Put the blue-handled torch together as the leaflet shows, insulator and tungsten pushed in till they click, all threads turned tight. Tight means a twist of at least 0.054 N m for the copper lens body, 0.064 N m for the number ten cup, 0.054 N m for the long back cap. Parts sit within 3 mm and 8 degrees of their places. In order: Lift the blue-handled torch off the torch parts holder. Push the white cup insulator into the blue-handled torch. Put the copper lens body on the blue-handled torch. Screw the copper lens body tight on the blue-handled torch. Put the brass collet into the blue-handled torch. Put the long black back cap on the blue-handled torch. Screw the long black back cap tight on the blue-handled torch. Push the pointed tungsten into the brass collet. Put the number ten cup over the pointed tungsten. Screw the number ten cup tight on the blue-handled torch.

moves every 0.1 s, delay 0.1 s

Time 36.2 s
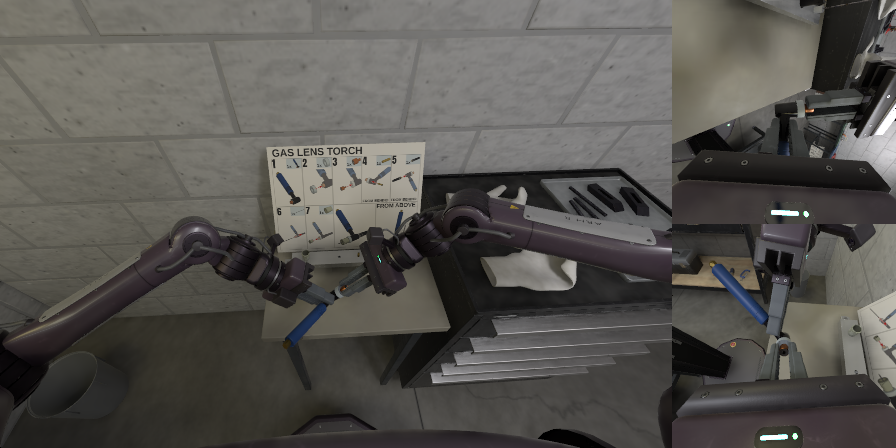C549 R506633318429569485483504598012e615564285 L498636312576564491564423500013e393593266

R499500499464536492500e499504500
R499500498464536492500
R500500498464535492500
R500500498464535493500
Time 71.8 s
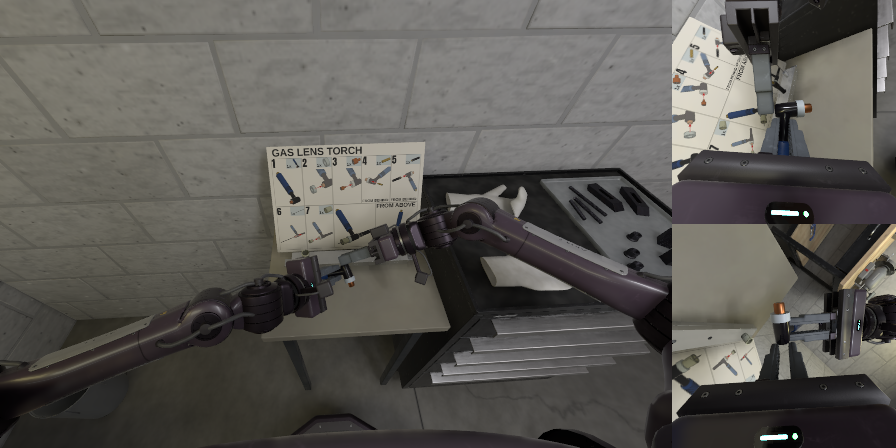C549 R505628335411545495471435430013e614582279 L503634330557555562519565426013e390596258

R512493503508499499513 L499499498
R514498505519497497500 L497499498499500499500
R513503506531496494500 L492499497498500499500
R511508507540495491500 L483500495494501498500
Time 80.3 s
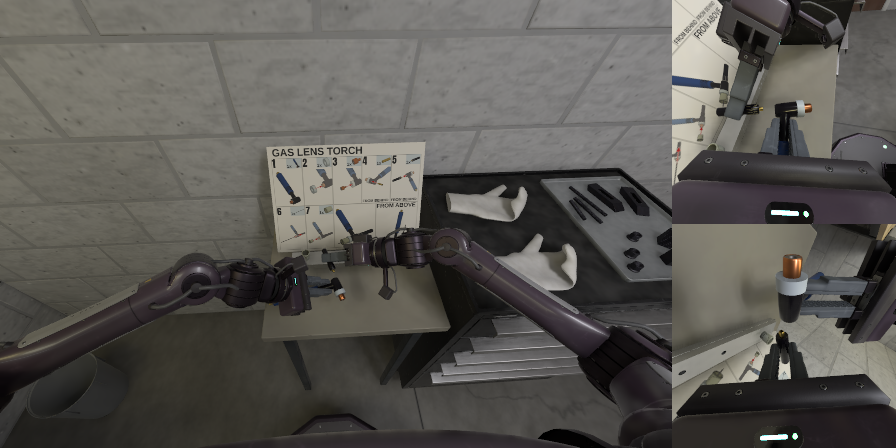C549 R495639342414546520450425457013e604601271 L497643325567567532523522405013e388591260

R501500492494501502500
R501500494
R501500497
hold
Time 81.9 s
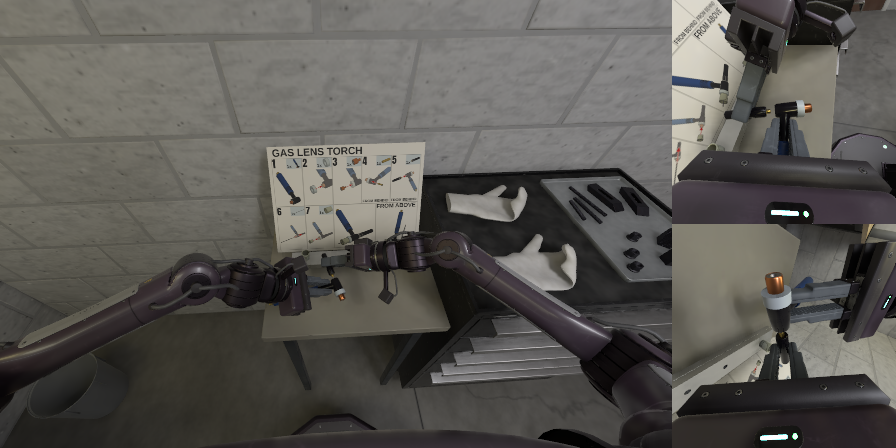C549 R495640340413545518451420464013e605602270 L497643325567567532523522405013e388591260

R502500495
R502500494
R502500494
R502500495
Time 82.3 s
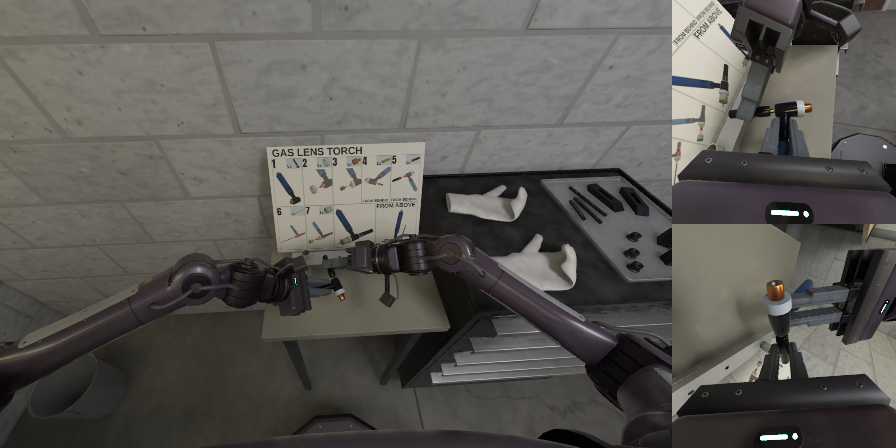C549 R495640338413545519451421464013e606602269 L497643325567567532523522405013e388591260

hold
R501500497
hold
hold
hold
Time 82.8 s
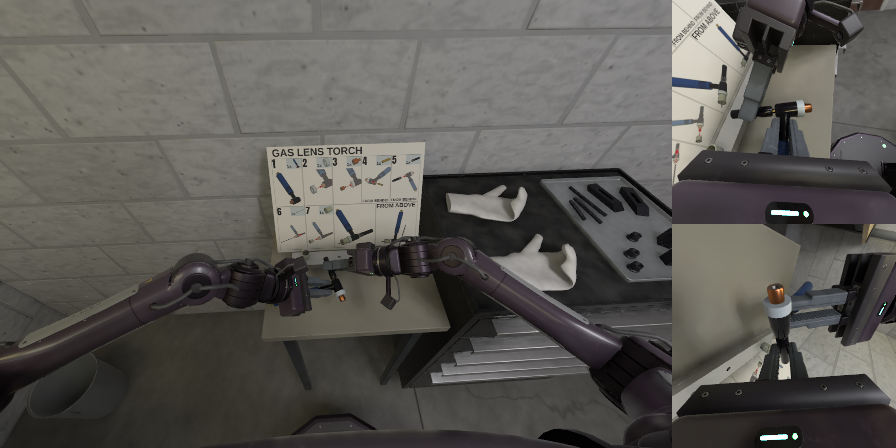C549 R496640337413545519451421464013e606602268 L498644325568567531522522405013e388591260

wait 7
R501500498501501498500
R501500498503502494500
R501500498505502489500
R500501498506503485500
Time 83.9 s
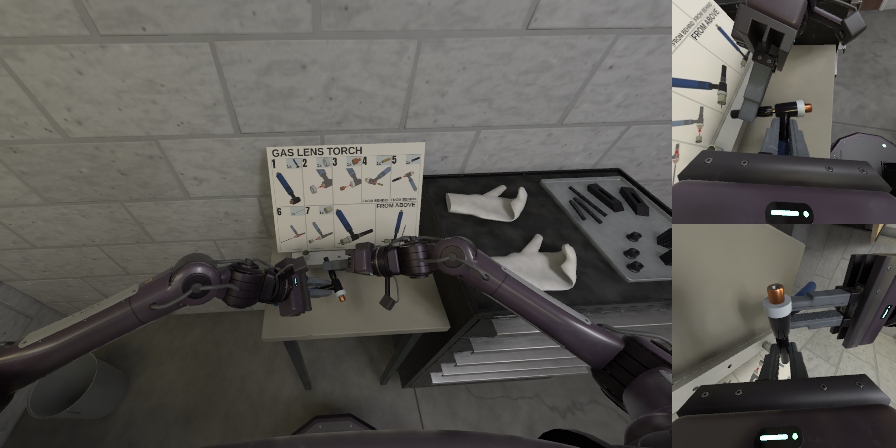C549 R496640337416550522446425463013e607601268 L497644325568567531522523405013e388591260

R501501498506503484500
R501501499506503484500
R501501499507503484500
R502501499507503485500
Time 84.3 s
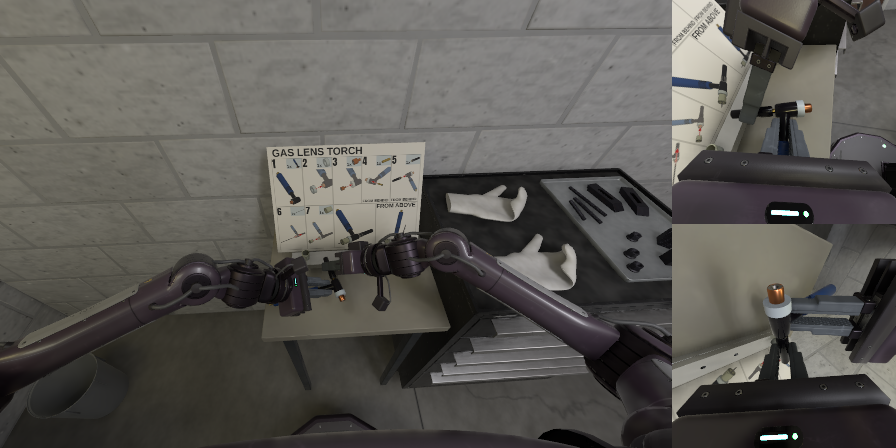C549 R496641338431566531428444459013e605600272 L497644325568567531522522405013e388591260

R502500498505503488500
R502500498503502492500
R501500498502501496500
hold
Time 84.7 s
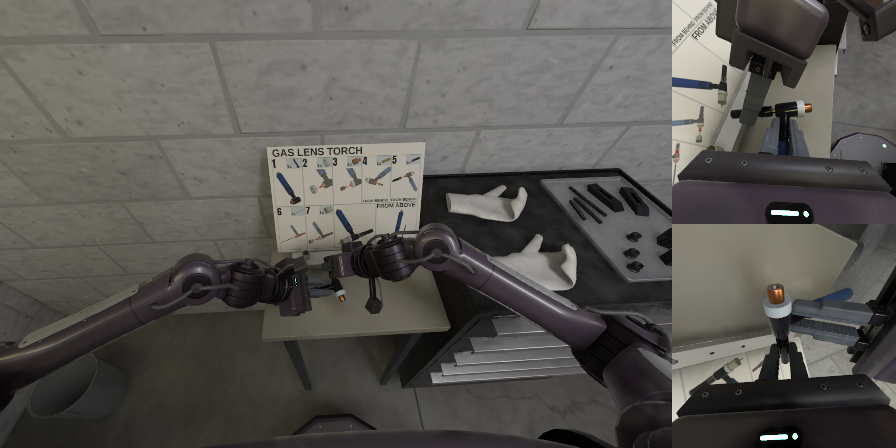C549 R497641338444573538419459458013e603600276 L498644325568567531522522405013e388591260

R501500498
hold
R501500498500500500513
hold
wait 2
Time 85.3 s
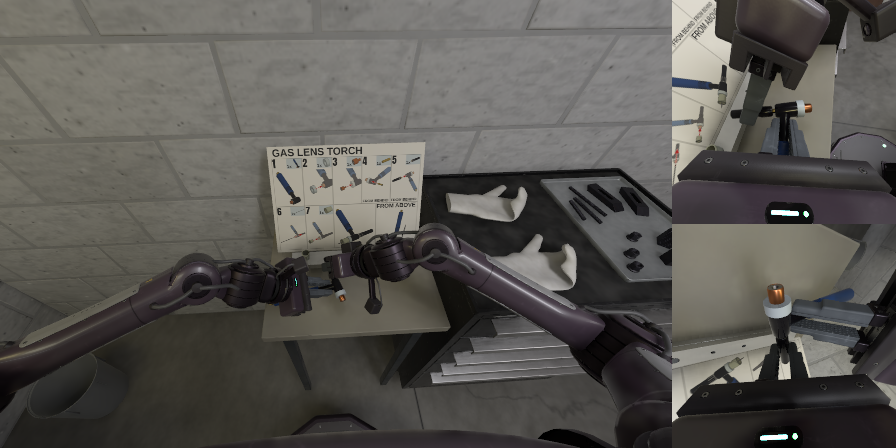C549 R497641338444574538418460458019e602600276 L497644325567567532522523405013e388591260

hold
hold
hold
R501498498
R503495497500499500500
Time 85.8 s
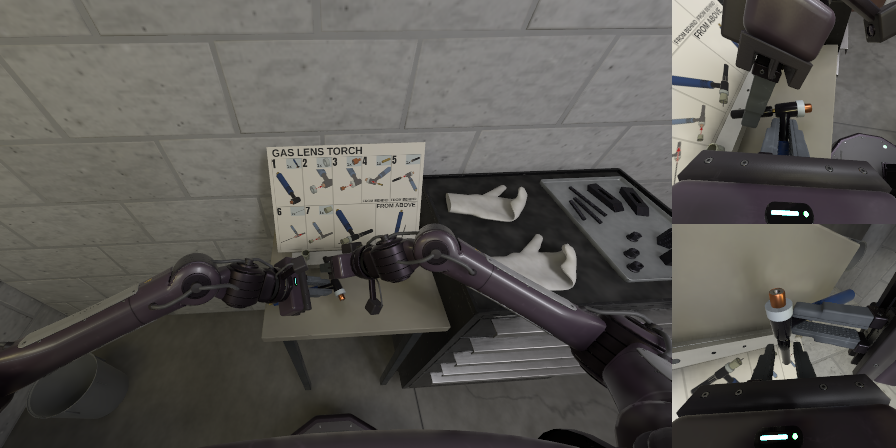C549 R497641337444574538419460458026e603600276 L497643325567567532523522405013e388591260

R507491495501497499500
R511487494503493498500
R516484496507483495500 L501498500502499502500
R519483498511472492500 L502497501505498504500
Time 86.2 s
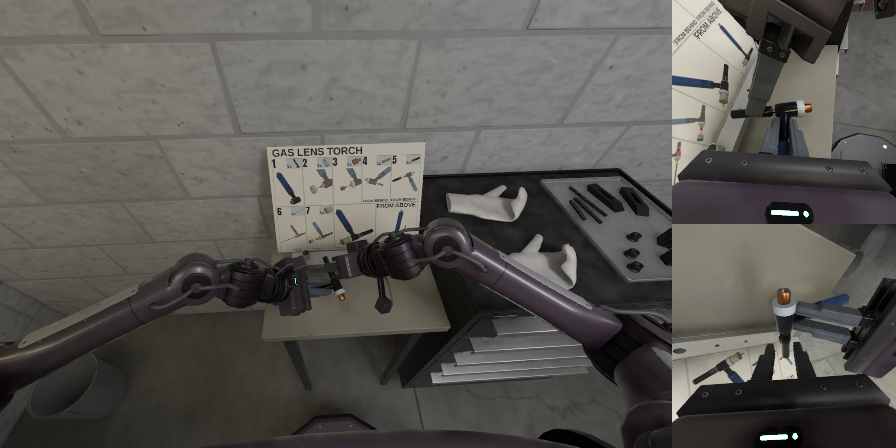C549 R500637336443574535422463450026e605597275 L497643325567567532523523405013e388591260

R522484500515463491500 L505496503510497508500
R523485501517458491500 L507494505514496512500
R524485502519456493500 L508492506517495516500
R523486502520455495500 L508491507518496518500
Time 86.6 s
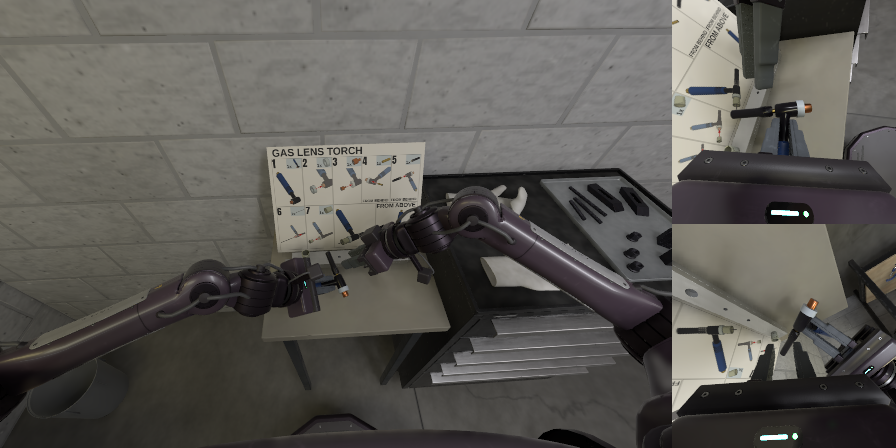C549 R510630336437575518460489409026e611588277 L499642328555569547523542412013e390593262

R523487501520455498500 L509490506519501520500e519504521
R523487501521455500500e501480512 L510489506519507523500e517490533
R523487502522455503500e500475514 L511490505518515526500e516472545
R523487502521456505500e500466516 L511491504516521527500e519459549
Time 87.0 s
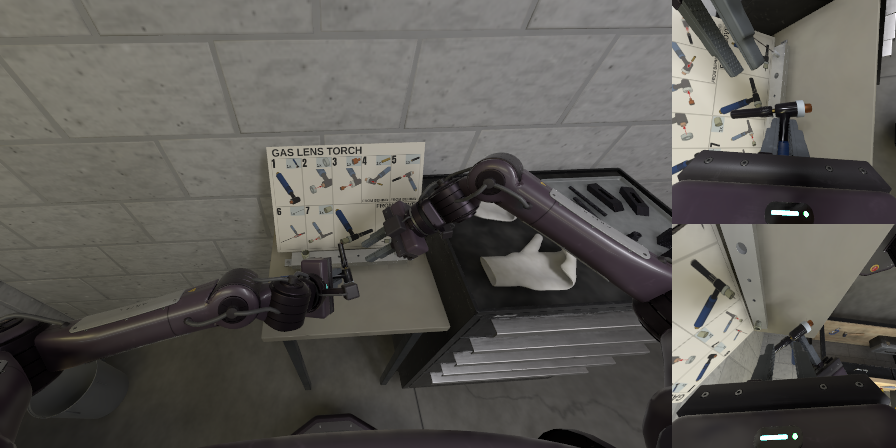C549 R520624337433574497527520406026e613579281 L504638331536568564500569428013e397593272

R522488501520459507500e499461517 L511491504515524528500e524453547
R519489500519463508500e496463516 L510490504515524529500e531450544
R512494499515472507500e493474513 L510490504514523529500e537450539
R504498498509482505500e492487510 L509491503512521527500e539452530
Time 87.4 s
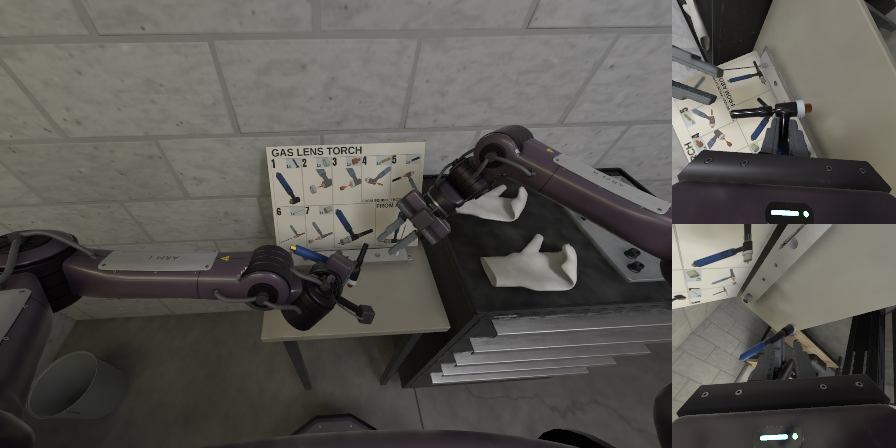C549 R529620338432570478568548445026e613563287 L509634332531566568446571455013e407573292

R499502496504492502500 L506493502509515520500e532462520
R496502496 L503495501506510512500e521471511
R496501497 L501497500503505506500e513481506
hold
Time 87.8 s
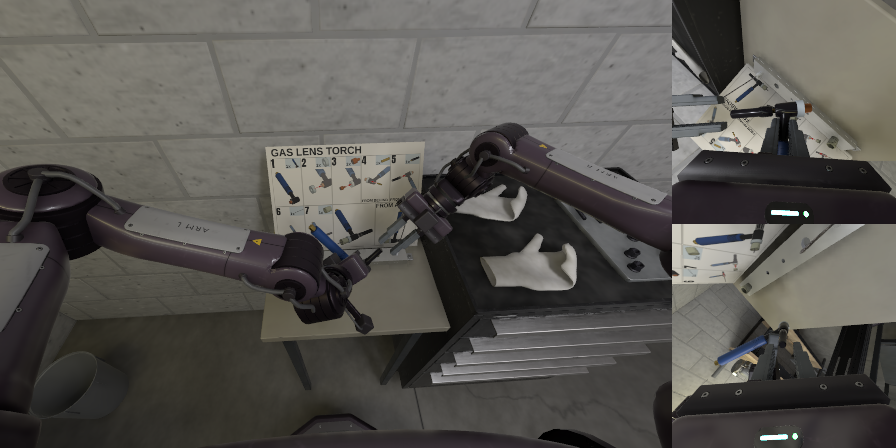C549 R529620337433569474572553456026e611560289 L511631334528566570422558477013e420556301

Le503495502
hold
hold
hold
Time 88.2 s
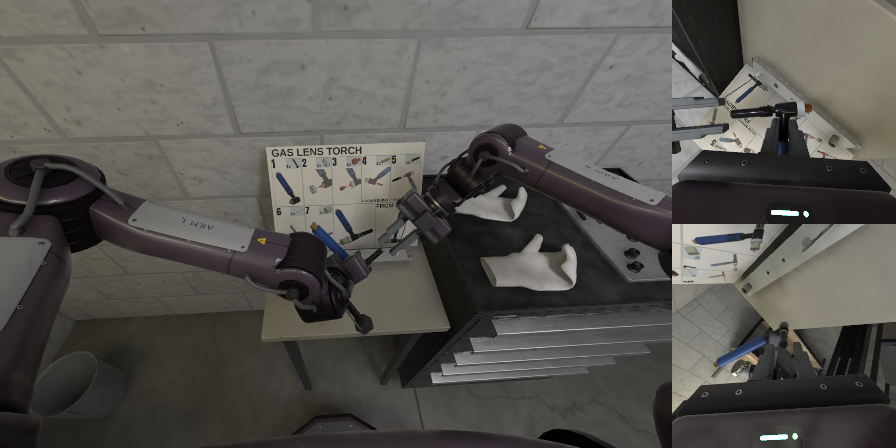C549 R529621337433570474572553455026e611561289 L511632334528566570421557477013e422553302

hold
hold
R497499498 L498498498
hold
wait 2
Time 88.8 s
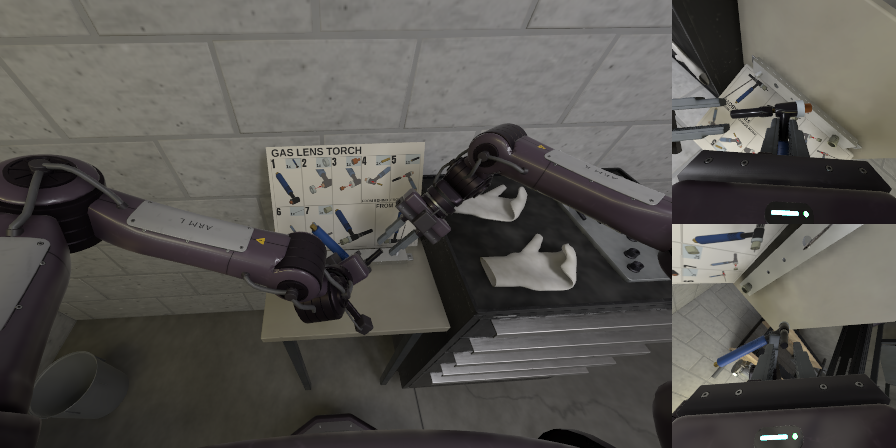C549 R529621337433570474572553455026e611561289 L511632334528566570421557477013e422553302

R498501498
R496502498
R494504497
R492506496
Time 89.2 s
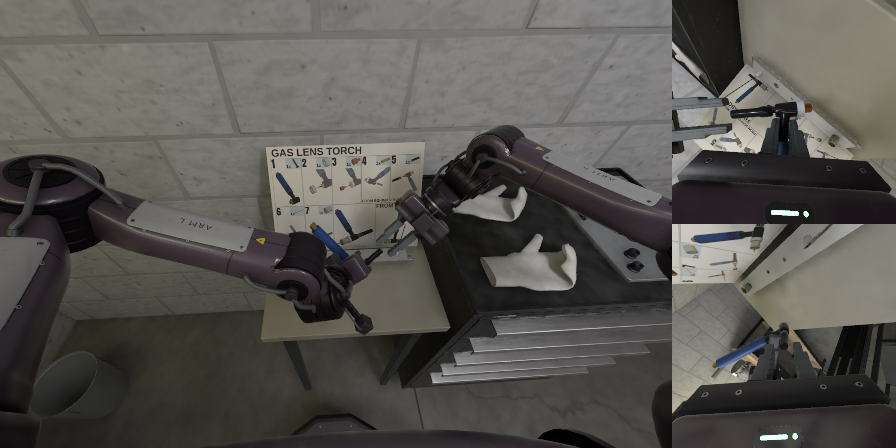C549 R528621337433570475572553455026e611561289 L511631334528566570421557477013e422553302

R491507495
R491507495
R493506496 L499499498
R495504497
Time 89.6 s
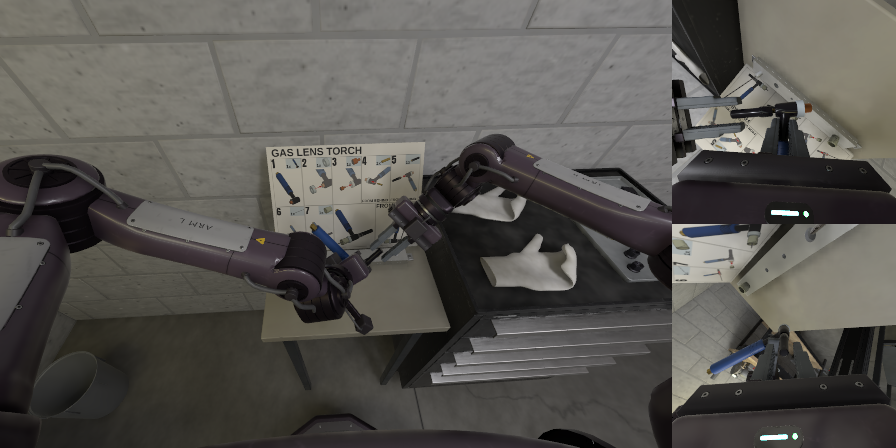C549 R524625336433570474572553455026e611563289 L511631334528566570421557477013e422553302

R497501498
hold
R499499499500500500474
hold
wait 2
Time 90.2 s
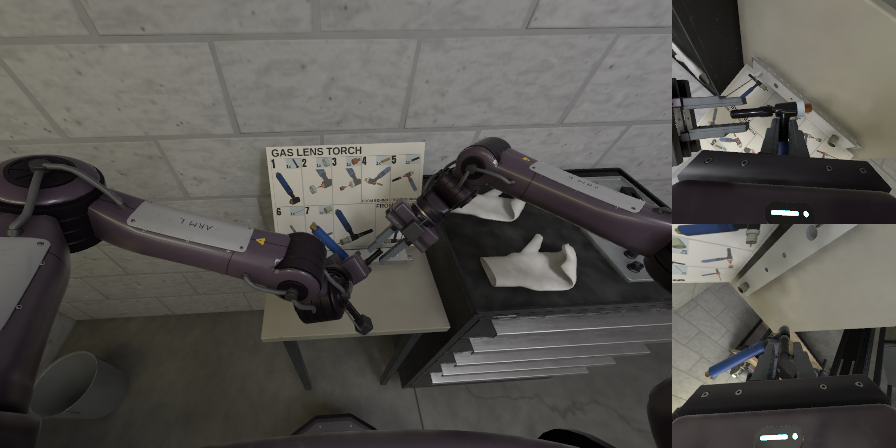C549 R524626336433569474572553455026e610563290 L511632334528566570421557477013e422553302

hold
hold
hold
hold
R499499498486516494504
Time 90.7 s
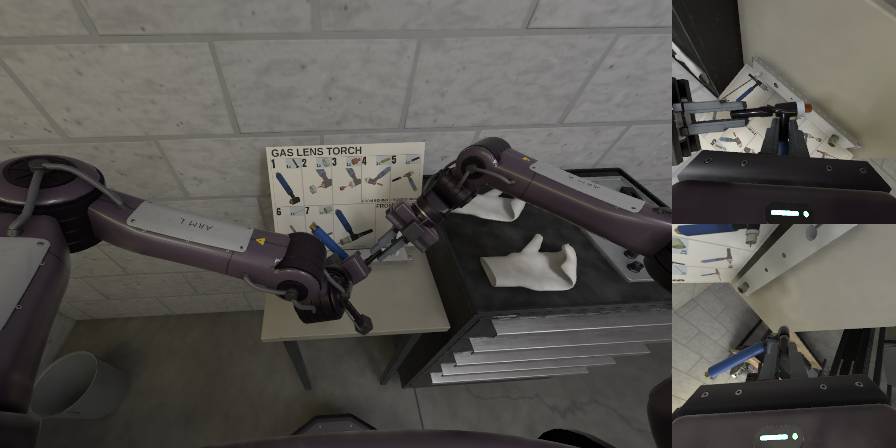C549 R524626336433570474572553455013e610563290 L511632334528566570421558477013e422553302

R499499498471531489500
R499499499465536487500
R499499499465536487500 L499499499
R498499499465537487500e497503503
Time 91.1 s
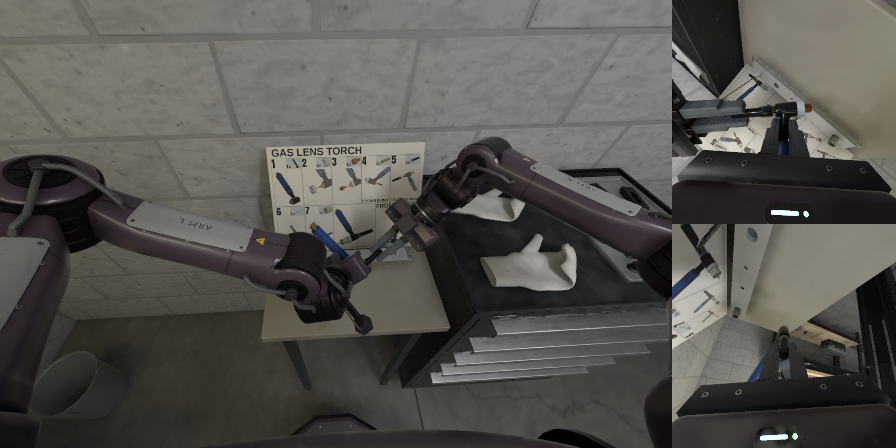C549 R524626336433570475548515414013e610566290 L511631334528566570421558477013e422553302

R498499498465537487500e499498501
R499499498465537487500
R499499498465537487500e498499503
R499499499465537487500
